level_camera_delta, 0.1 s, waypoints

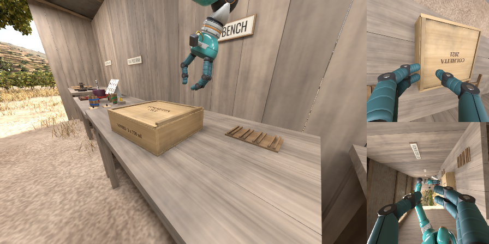R 451 -96 -44, -41 0 91, 0 100 0, 24, tips 0 -21 145, 12 20 147, -12 20 146. L 25 23 453, -35 92 16, -72 -38 58, 30, tips 0 24 145, 12 -23 146, -12 -23 146. Base. Head 46 21. Camera 254, 0 35 94, 100 0 0

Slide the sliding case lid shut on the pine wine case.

done
